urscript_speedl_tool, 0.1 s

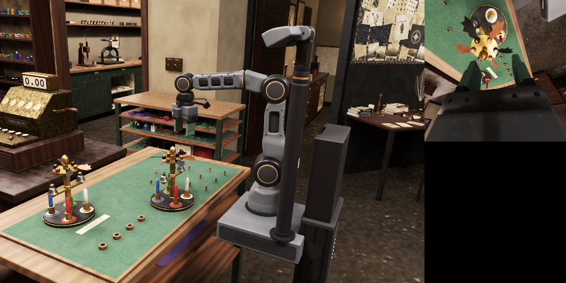R -94 397 1371, -1 100 0, 71 0 -70, 60. Base. Camera 731, 1 30 95, 100 -4 0

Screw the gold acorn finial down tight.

halt
